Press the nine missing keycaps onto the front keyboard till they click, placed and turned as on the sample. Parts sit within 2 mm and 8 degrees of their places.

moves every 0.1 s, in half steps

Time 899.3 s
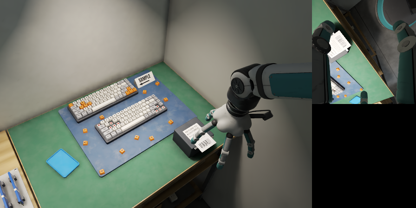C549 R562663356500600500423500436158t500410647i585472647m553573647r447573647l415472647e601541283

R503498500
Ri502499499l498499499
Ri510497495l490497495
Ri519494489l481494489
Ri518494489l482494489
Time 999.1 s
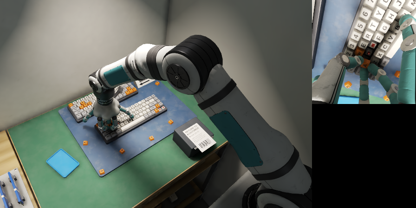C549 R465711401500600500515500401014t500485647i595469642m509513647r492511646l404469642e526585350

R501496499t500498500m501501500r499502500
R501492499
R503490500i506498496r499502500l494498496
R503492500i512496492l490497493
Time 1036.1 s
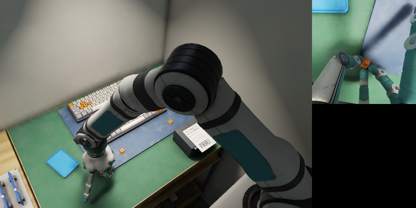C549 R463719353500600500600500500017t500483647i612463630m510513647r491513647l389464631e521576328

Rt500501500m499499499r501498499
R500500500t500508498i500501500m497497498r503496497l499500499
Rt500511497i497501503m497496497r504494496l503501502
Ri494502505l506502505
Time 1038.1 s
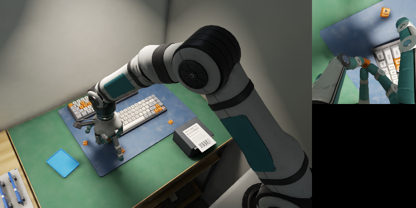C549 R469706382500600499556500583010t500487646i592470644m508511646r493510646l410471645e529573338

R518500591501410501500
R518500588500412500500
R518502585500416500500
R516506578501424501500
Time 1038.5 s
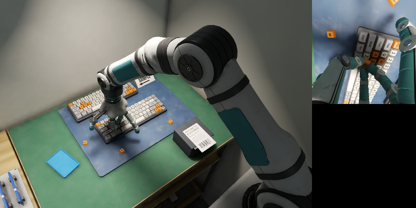C549 R472707401500600499497501600010t500487646i590470645m508511646r493510646l411471645e531578348

R512516556503444500500
R509524532503468500500m497493496r502499500
R505518512500486500500
hold
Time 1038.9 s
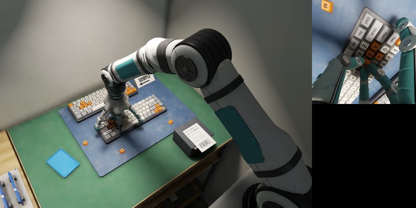C549 R474711408500600499475501597010t500487646i590470645m508511646r493510646l411471645e530583353

hold
hold
R501500499501496501500
R501504499500492500500
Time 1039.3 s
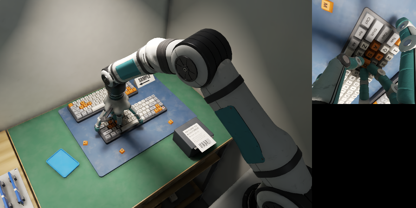C549 R473711407500600500473500596010t500487646i590470645m509511646r493510646l411471645e530583353

R501502499500494500500
R503500500
Rt501506497m495493496r501500500
hold
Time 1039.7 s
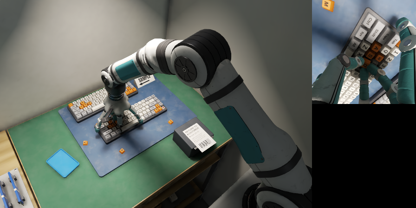C549 R473711407500600500472500596010t500487646i590470645m508511646r493511647l411471645e530583353

Rt501504498m496495497
Rt500501500m499498499r501500500
Rt500499500m501500500r500500499
hold
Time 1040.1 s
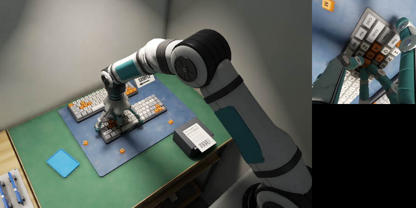C549 R473711407500600500472500596012t500486646i590470645m509512647r493511646l411471645e530583353

Rt500499499m501500499r499501499
Rm501501499r499502500
R504496498t500498500
R504492498m501502500r499502501
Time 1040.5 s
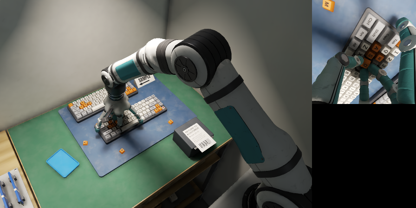C549 R474711407500600500472500596015t500484646i590470645m510513646r492512646l411471645e530583353

R503490500i501500499m501501500l498499499
R503492500i512496493r498502500l488496493
Rt500499500i516495490l487496492
Ri516495490m500500501l484495490
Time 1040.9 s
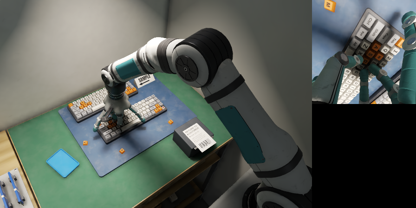C549 R474710407500600500472500596018t500483646i601467638m511514646r490514646l401468639e531582352

Ri513496491l488496491
Rt500501501i509497492r500499501l489496491
R500498494t500504500i506498495m497497500r502497500
R499498489t500504500m496496500r502496500
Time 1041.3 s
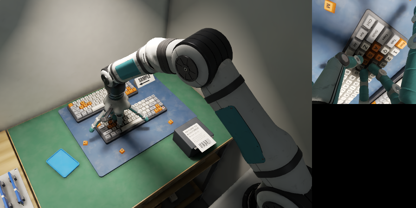C549 R473710407500600500472500596015t500485647i612463629m510513647r491513647l389464630e530582352

Rt500505500r503496500
R501500496t500504500m497495500r503496500l499500499
Rt500505500m497495500r503496500
R503502500t500505500m496495500r503495500
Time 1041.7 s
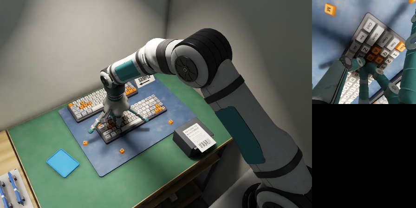C549 R473710406500600500472500596005t500490647i613463629m507508648r493509647l388463629e530582352

R503508500t500505500m495494501r504495500
R503516500t500505500m495495501r505494502
R504528498t500507496i499500501m494494496r507494496l501500501
R505542497t500505497i495502504m495496498r506497496l504501504
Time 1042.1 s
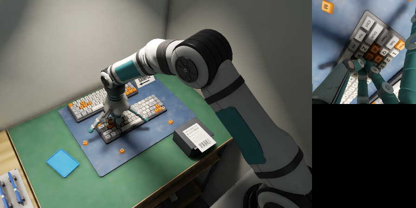C549 R473711407499600501472498596000t500492648i613463629m506502649r494502649l388463629e530583352

R505544494t500507496i495502505m494497498r505499497l505502504
Rl506502505
Rt500507497i495502504m497500500l506502505
Rt500507496i497501502r506500498
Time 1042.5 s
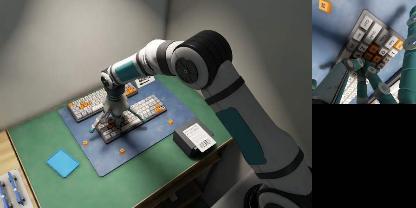C549 R472711407498600502472498596000t500490649i606466635m503499648r493501648l394466635e530583352

R509538490i499500501r504499499
R506516490t500503497i503499498m499505501r502503500l499500500
R501492484496506496500t500495498i505498496m502508499r496510500l495498496
R471476466497522497500t500487500i505498495m508516498r494513499l492498493
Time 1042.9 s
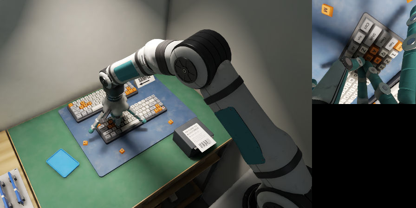C549 R471710405500600500475500597003t500488647i609465633m504503649r490506648l392465634e530583352

R437466447500538500500t500489499r494514500l495498495
R417476431500552500500t500493499i503499497m508513499r498509499
R409492427499558501500t500499499l496499496
R414504434499554501500i503499498l496499496
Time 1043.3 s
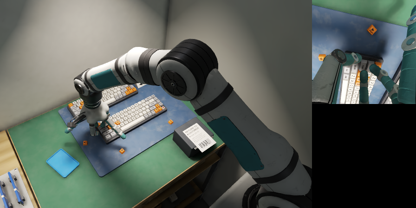C549 R453707391500600500513500599025t500479646i610464632m512516647r488517647l392465633e523584345

R427502446499546501500i504499496
R451502462500532500500i503499497
R473500476501518501500
R490498491500508503500
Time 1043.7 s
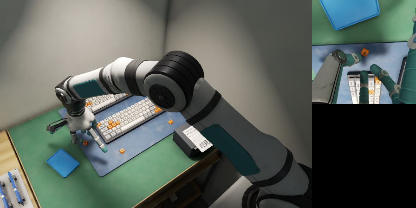C549 R443708384500600501533499594026t500479646i613463629m512517647r488517646l391465633e517589341

hold
R503498500
R501498499500500500500
R501498499
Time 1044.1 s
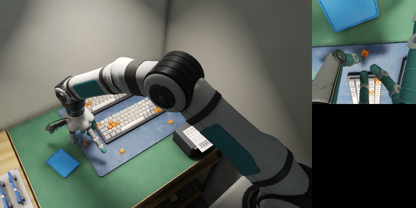C549 R442707384500600500534500594026t500479646i613463629m512517647r488517646l391465633e516589341

hold
R506502500
R506522500500498500500
R504546501500496500500
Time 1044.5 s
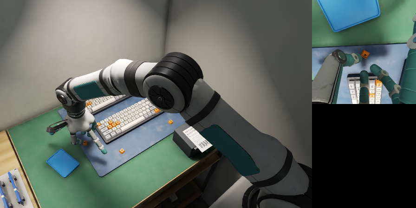C549 R443711384500600500533500594026t500479646i613463629m512517647r488517646l391465633e516590341

R504556501
R504548501
R503526500
hold
